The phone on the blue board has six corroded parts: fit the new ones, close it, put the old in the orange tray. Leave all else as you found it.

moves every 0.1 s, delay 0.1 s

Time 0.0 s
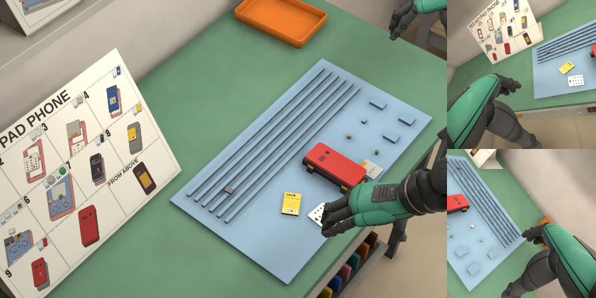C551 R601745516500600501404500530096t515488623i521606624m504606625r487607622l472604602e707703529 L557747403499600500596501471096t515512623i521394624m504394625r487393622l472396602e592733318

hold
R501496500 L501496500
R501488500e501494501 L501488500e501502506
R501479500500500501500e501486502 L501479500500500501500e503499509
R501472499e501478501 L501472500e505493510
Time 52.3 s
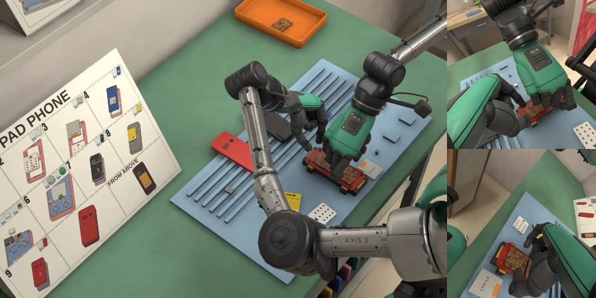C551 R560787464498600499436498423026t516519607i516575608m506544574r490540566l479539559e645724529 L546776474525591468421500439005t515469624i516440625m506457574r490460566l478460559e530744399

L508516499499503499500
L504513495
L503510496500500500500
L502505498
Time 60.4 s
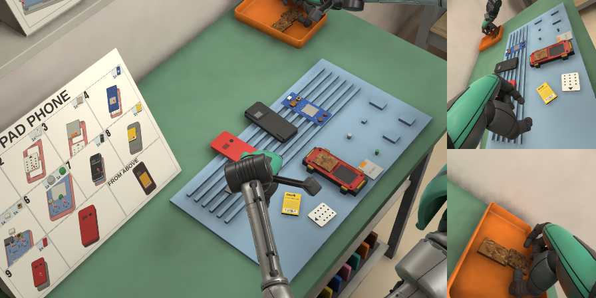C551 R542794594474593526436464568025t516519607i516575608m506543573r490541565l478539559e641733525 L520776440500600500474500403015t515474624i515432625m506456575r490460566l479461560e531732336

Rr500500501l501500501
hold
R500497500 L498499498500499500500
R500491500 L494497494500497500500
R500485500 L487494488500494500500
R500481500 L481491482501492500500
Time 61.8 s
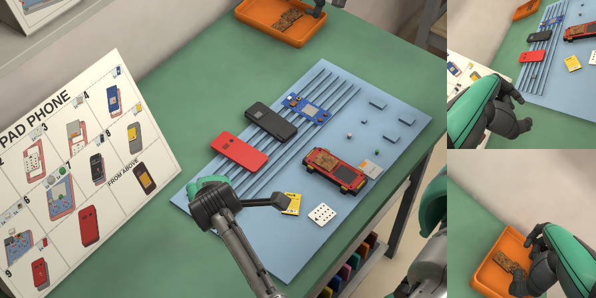C551 R542777575471595513414468539026t516518607i516575608m506544574r490541566l479539559e656721531 L495764417499600500512500401015t515474624i515432625m506456575r490460566l479461560e537700322

R501499449498469497500 L491496492500496500500
R501499449498469497500 L496498496
R501499450499469497500
R500499450499469497500
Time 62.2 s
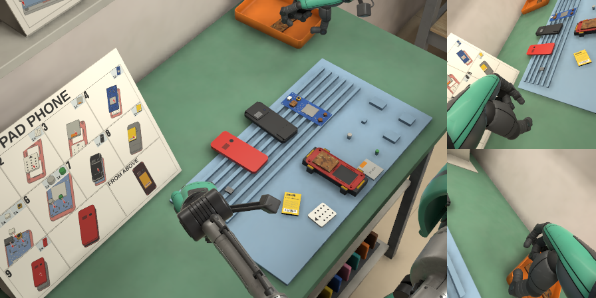C551 R543777555473596501404473502026t516518607i516575608m506544574r490541566l479539559e658723531 L492763414499600500517500401015t515474624i515432625m506456575r490460566l479461560e538698321

R500499449499469496500
R501499450500469496500e487503499
R501499450500470497500e485502499
R501499451501470497500
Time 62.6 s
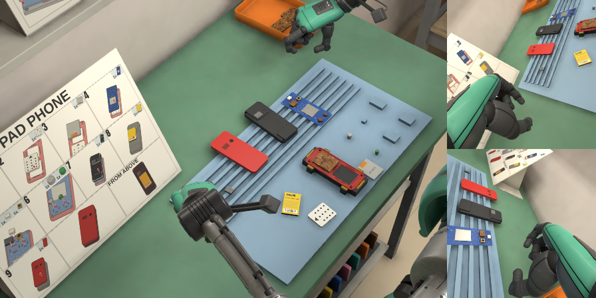C551 R544777535479598492410478462026t516518607i516575608m506544574r490541566l479539559e654724530 L492763414499600500517500401015t515474624i515432625m506456575r490460566l479461560e538698321

R501500449501470497500
R500499450501470497500
R500499450501470497500
R500499451502470498500
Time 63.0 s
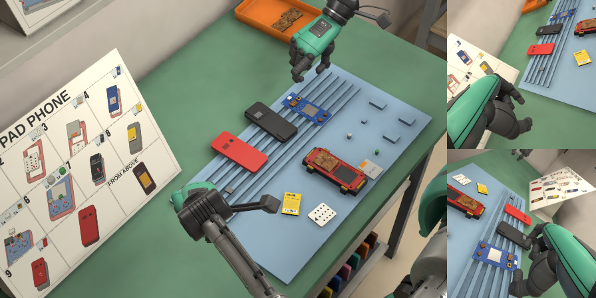C551 R544777515487598487432482429026t516518607i516575608m506544574r490541566l479539559e646726529 L492763414499600500517500401015t515474624i515432625m506456575r490460566l479461560e538698321

R501500450503470498500e471499493
R501500450503470498500e469498492
R501499450503470499500e468498490
R501499450503471499500
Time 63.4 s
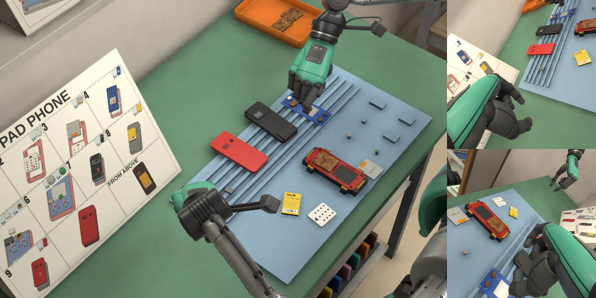C551 R545777495495599488466487407026t516518607i516575608m506544574r490541566l479539559e634726525 L492763414499600500517500401015t515474624i515432625m506456575r490460566l479461560e538698321

R501498451503471499500
R501499451503471499500
R501500450503470500500
R501499450503471501500e464497477
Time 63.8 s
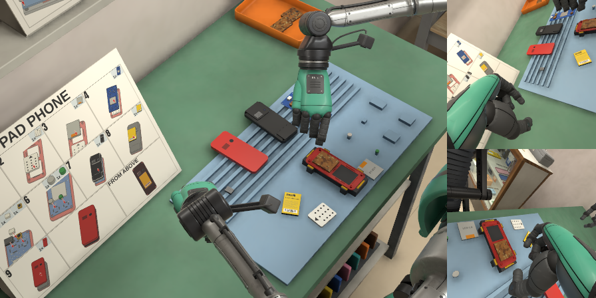C551 R546777475499600492506492400026t516518607i516575608m506544574r490541566l479539559e620726518 L492763414499600500517500401015t515474624i515432625m506456575r490460566l479461560e538698321

R501500450503471501500e464495474
R501500451503471501500e465496471
R501505451502471501500e466499467
R501510452502471502500
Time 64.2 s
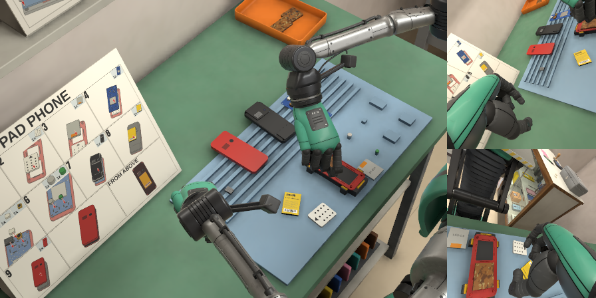C551 R546777454500600496545497411026t516518607i516575608m506544574r490541566l479539559e606725507 L492763414499600500517500401015t515474624i515432625m506456575r490460566l479461560e538698321

R501519461502477502500
R501529476501486501500
R501531491
R501525498
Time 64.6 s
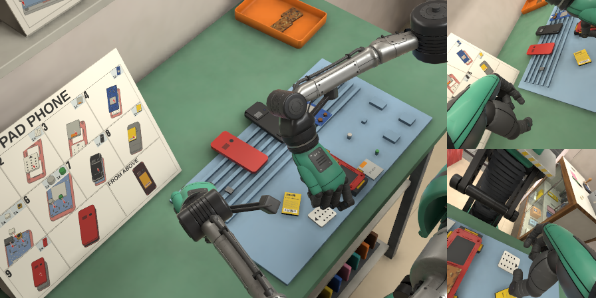C551 R547786441499600499568500427026t516518607i516575608m506544574r490541566l479539559e600729496 L492763414499600500517500401015t515474624i515432625m506456575r490460566l479461560e538698321

R501514500500500501500
R501506501
R500501500
hold
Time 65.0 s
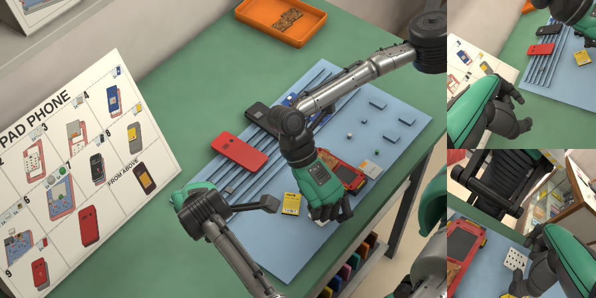C551 R547791441498600499568500427026t516518607i516575608m506544574r490541566l479539559e600730495 L492763414499600500517500401015t515474624i515432625m506456575r490460566l479461560e538698321

hold
R500505500
R500510500
R501513499
